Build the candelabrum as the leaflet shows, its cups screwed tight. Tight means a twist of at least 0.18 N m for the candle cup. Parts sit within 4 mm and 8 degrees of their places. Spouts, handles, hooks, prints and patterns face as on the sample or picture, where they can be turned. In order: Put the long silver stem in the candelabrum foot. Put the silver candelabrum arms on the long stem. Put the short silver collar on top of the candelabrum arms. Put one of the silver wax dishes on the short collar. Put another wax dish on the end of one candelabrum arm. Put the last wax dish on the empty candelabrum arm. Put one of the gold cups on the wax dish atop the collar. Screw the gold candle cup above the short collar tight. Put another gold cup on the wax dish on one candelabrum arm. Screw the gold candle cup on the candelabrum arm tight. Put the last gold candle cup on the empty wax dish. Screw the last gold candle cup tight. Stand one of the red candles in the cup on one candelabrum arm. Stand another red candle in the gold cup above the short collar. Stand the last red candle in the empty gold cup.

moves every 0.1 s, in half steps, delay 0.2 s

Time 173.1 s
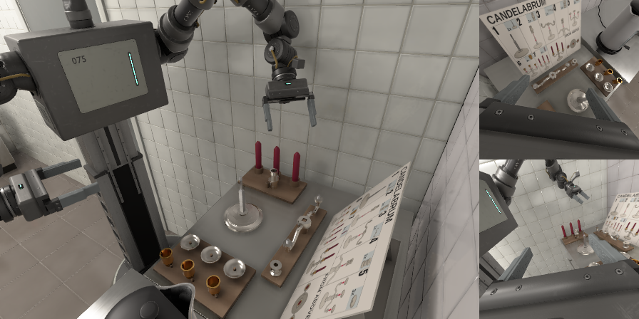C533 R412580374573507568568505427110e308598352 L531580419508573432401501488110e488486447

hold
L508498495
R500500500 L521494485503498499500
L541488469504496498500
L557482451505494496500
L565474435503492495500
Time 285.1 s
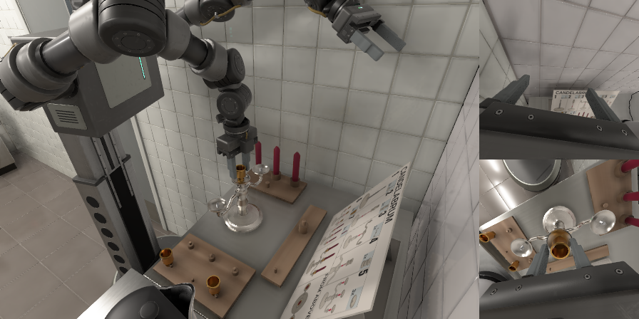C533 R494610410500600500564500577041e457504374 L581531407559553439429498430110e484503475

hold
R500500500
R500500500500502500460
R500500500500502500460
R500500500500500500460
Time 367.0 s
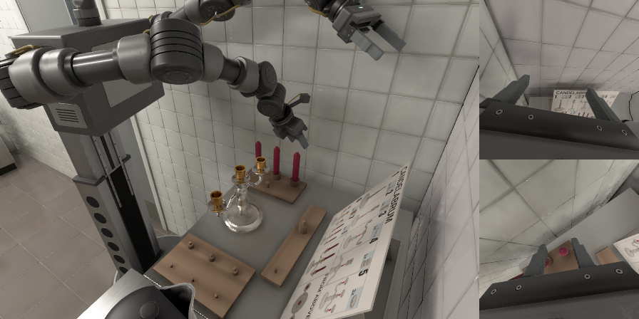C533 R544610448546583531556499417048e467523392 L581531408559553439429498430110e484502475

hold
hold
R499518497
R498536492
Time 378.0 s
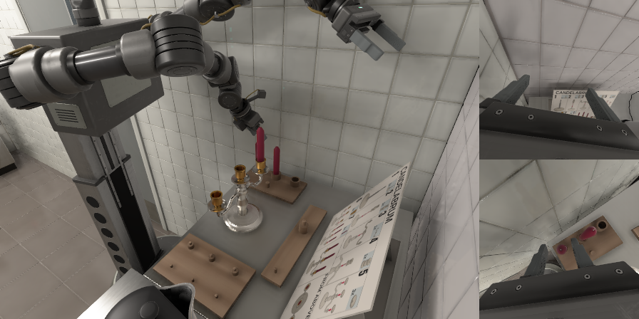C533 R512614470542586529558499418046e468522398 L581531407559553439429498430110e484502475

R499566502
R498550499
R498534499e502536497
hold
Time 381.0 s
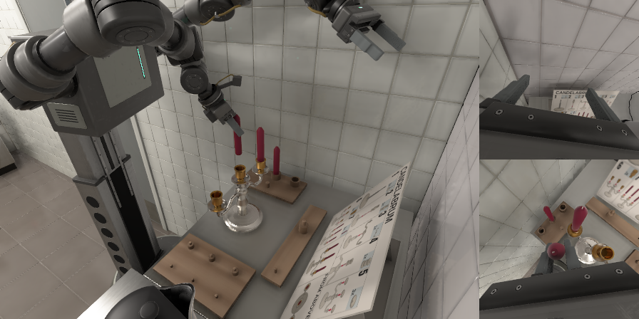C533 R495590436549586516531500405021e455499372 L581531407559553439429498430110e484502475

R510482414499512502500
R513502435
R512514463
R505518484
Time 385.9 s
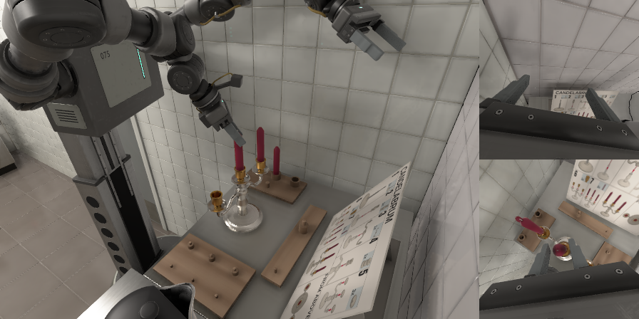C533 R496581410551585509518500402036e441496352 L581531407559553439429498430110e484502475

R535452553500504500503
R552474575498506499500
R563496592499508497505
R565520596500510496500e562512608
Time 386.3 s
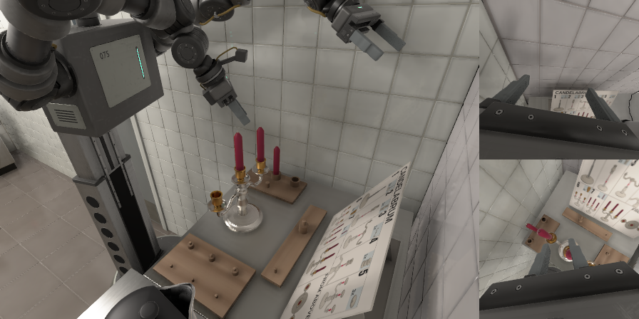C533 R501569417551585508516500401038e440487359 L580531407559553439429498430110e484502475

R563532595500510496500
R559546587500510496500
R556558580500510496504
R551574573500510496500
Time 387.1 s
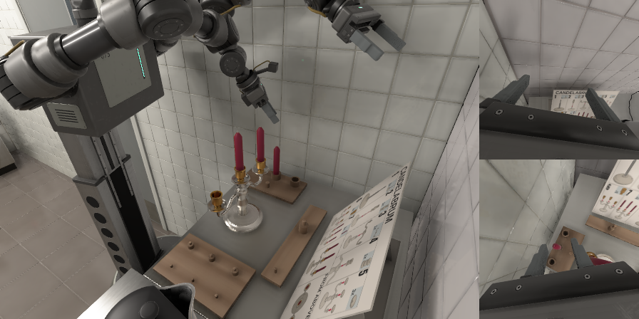C533 R525589452555583501503499400045e462501400 L581531407559553439429498430110e484502475

R509580515e519576519
R504560505e514566500
R501538498
R501516498
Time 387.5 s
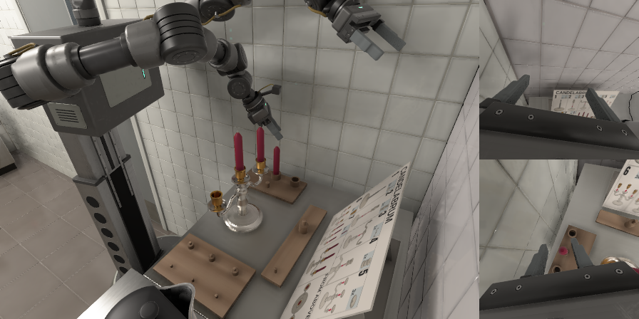C533 R528605457557582499499500400045e467517409 L581531407559553439429498430110e484502475

hold
R499500502
hold
R498500499
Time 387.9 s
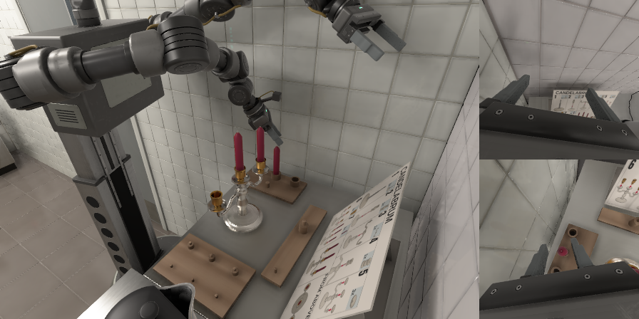C533 R529610457557582499499500400045e468522409 L581531407559553439429498430110e484502475

R500510500
R501526503
R501544503e507550497
R499560502e506562494
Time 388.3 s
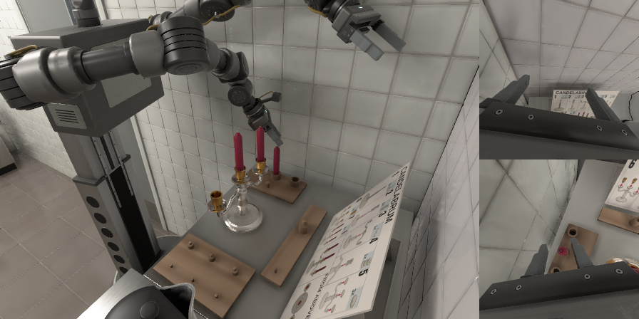C533 R528612457557582499499500400045e468523409 L581531407559553439429498430110e484502475

R500568500e505568496
R500570500e502570497
R500558500e499558497
R498542499
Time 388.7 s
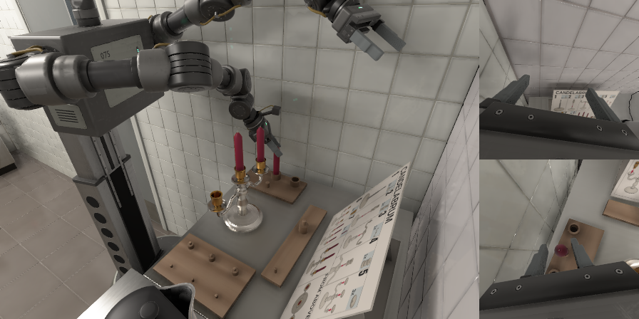C533 R529624458557582499499500400045e469534409 L581531407559553439429498430110e484502475

R500522500
hold
hold
R498500499
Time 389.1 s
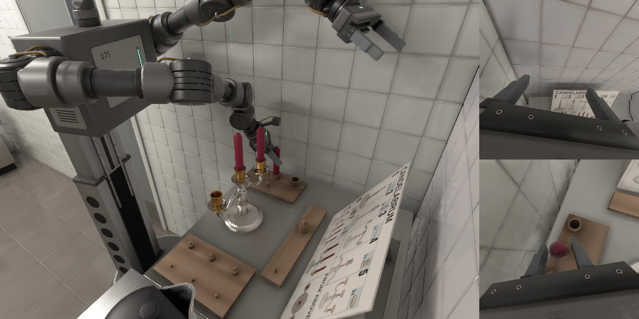C533 R529632458557582499499500400045e469543409 L581531407559553439429498430110e484503475

R498500499500500500460
R500500500500500500460
R500500500500500500460
R500500500500500500460
R498500499500500500471
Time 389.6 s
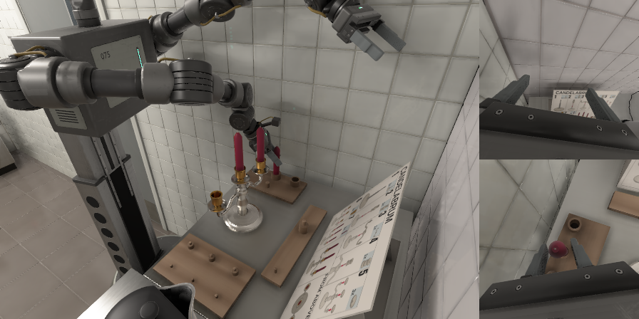C533 R528632458557582499499500400044e469543409 L581531407559553439429498430110e484503475

hold
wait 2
R500484500
R500466500
R497442501
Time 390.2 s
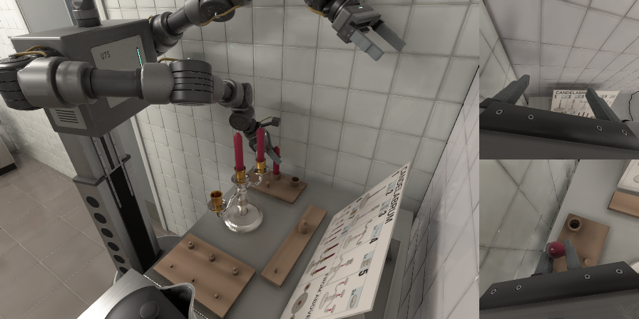C533 R528632458557582499499500400021e469543408 L581531407559553439429498430110e484503475

R491424499
R472412496500496500500
R452406491500490500500
R435412480500484500500
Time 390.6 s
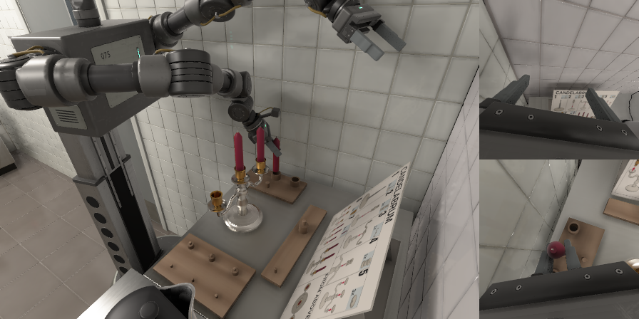C533 R528621457557582499499500400021e469536407 L581531407559553439429498430110e484503475

R423422472499480502500
R415432463499478502500
R413440454499478502500e474438425
R413450443500478500500e467444413
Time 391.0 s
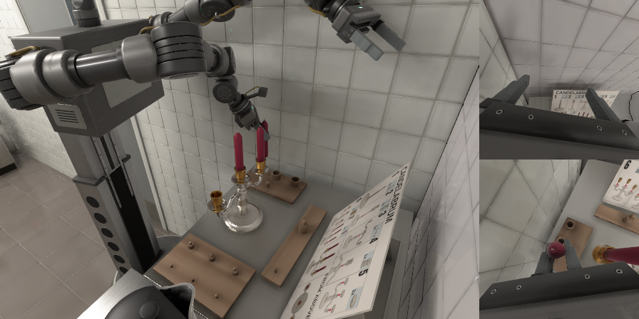C533 R515604454557582505509500400021e467521396 L581531407559553439429498430110e484503475

R416458435500478500500
R421464426499478502500
R428470416499478502500
R437476408501478503500
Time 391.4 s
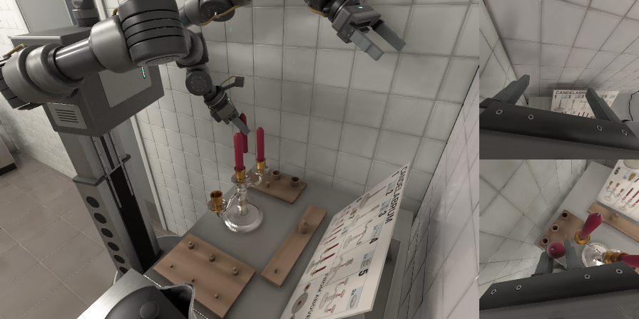C533 R498593443556581514524499403021e461510378 L581531407559553439429498430110e484502475

R444482401502478501500
R455488396500478500500
R464494392500478500500e382538361
R476502388499480502500e374542378
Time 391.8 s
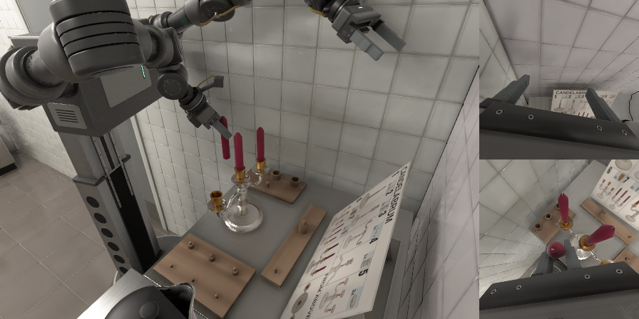C533 R485587425553582522539500408021e448509352 L581531407559553439429498430110e484502475

R486506392500486500500
R496512405500492500500
R504516427500496500500
R506518457
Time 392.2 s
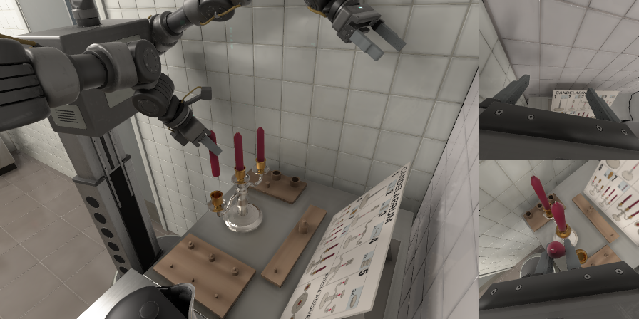C533 R480587402550582529551499414021e423518327 L581531407559553439429498430110e484502475

R506516480
R504510493
hold
hold
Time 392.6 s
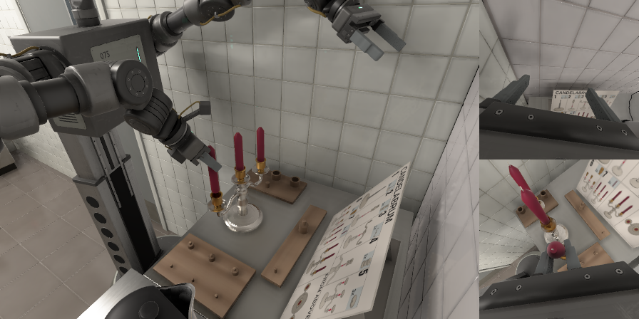C533 R480590392549582530553500415021e413524320 L581531407559553439429498430110e484502475

hold
R497500501
R498504499
R500508500
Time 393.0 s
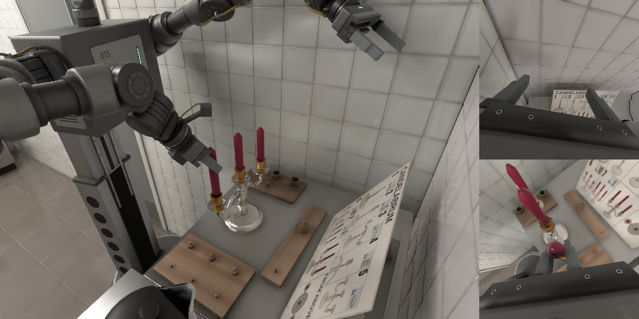C533 R481591391549582530552500415021e413524320 L581531407559553439429498430110e484502475

R500510500
R499512502
R500512500
R500512500
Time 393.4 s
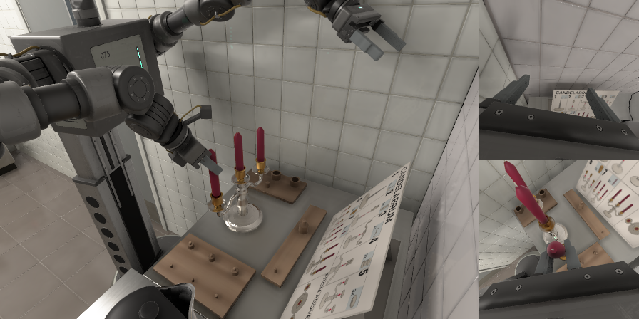C533 R481592391549582530552500415021e413525320 L581531407559553439429498430110e484502475

R500510500
R498512499
R498514499
R501512498
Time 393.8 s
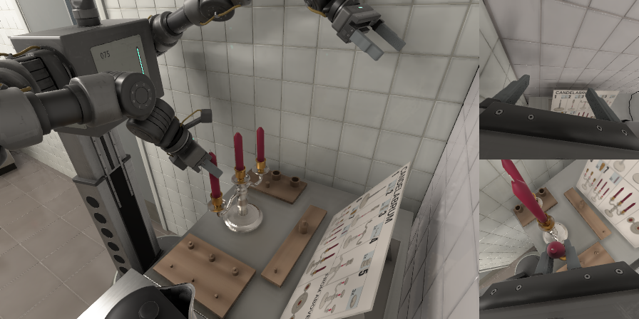C533 R481594391549582530552500415021e413527320 L581531407559553439429498430110e484502475

R501508498
hold
hold
hold
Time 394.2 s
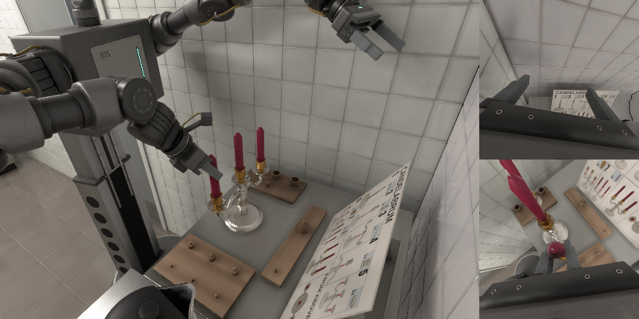C533 R480596391549582530552500415021e413528320 L581531407559553439429498430110e484502475

R501510498
R501516498
R501520498
R501520498
R501520498
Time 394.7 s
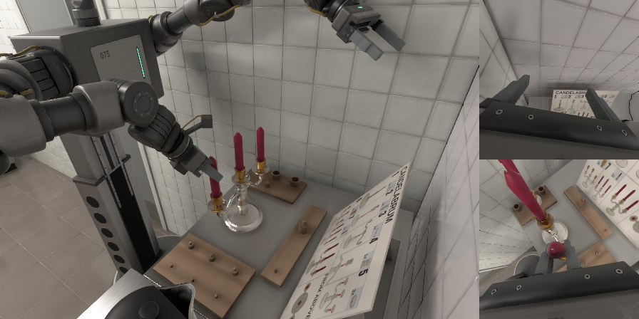C533 R480597391549582530553500415021e413529320 L581531407559553439429498430110e484502475

R500520500
hold
R501520498
hold
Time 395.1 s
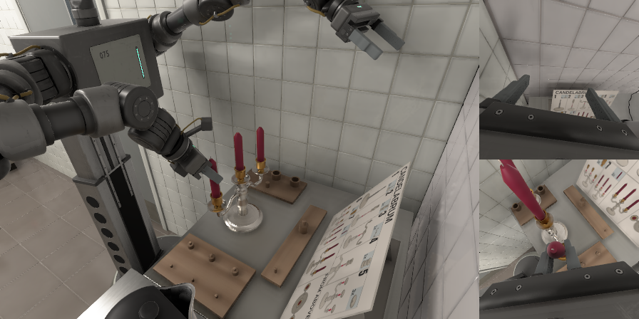C533 R480599391550581530552499415021e413531320 L580530407559553439429498430110e484502475

hold
hold
R501512498
R501506498
R501502498
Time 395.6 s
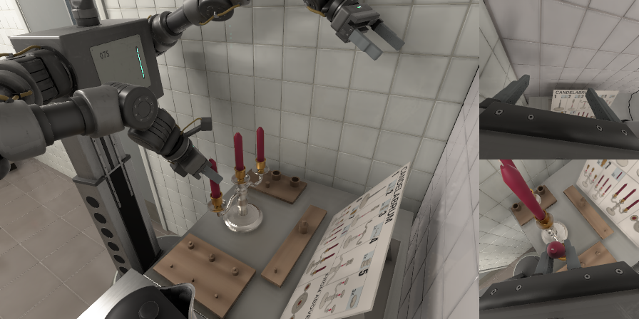C533 R480599391550581530552499415021e413531319 L580530407559553439429498430110e484502475

R501500498499500502515
hold
hold
hold
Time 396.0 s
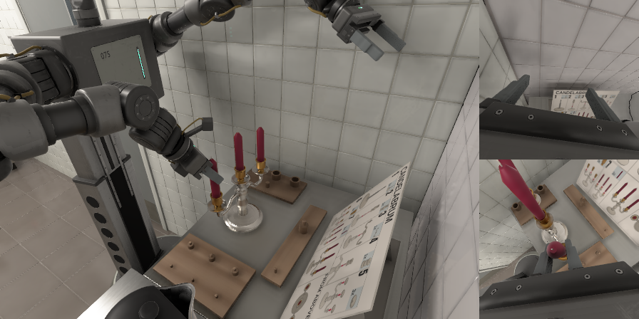C533 R481599391549582530552500415031e413531320 L581531407559553439429498430110e484502475

hold
hold
R499482502e501478503
R499464502
R499446502
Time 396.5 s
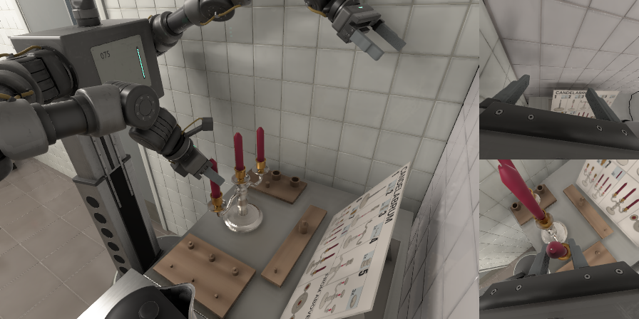C533 R480599391549582530552500415036e413530320 L581531407559553439429498430110e484502475

R499436502500500500503
R497426498
R492420495500500500513
R471416482
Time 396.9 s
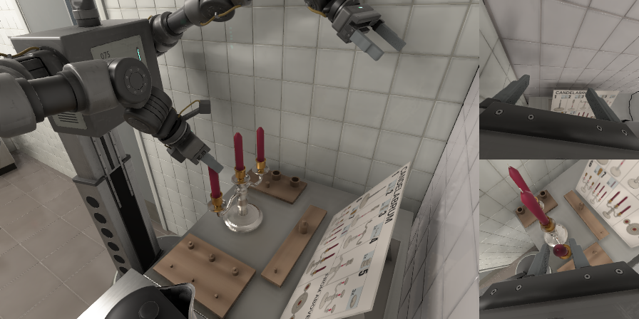C533 R480587391549582530552500415039e412523320 L581531407559553439429498430110e484503475

R448416470500500500508
R436430462
R439452466
R458478476e445494489
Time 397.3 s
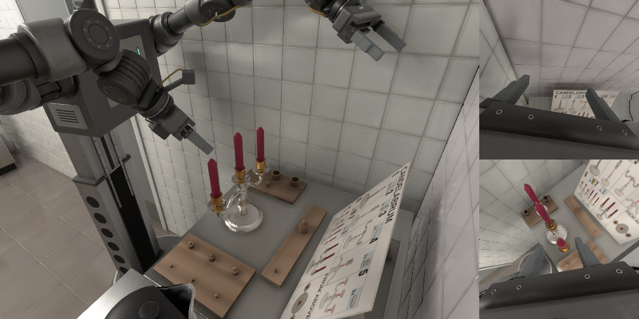C533 R473570387549582530552499415060e403514319 L581531407559553439429498430110e484503475

R478498486
R493504496
hold
hold
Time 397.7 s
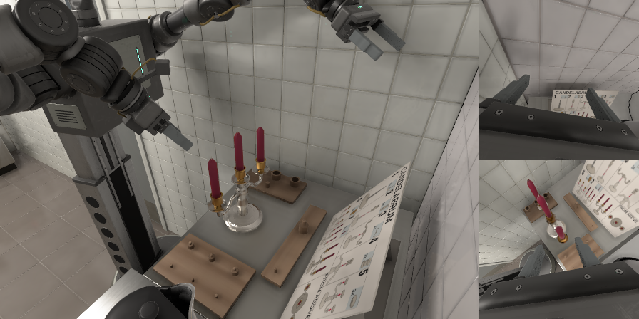C533 R465566382549582530552499415060e391513316 L580530407559553439429498430110e484503475

hold
hold
hold
hold
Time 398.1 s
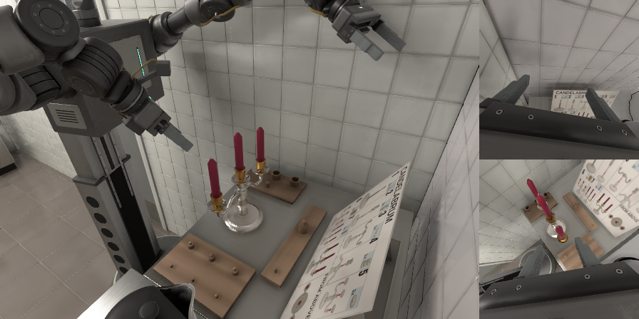C533 R466566382549582530552500415060e391513316 L581531407559553439429498430110e484503475

hold
R500500500
hold
hold
hold
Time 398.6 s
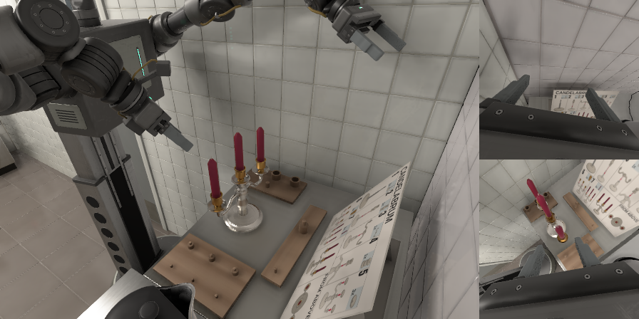C533 R466566382549582530552500415060e391513316 L581531407559553439429498430110e484503475

hold
hold
hold
hold
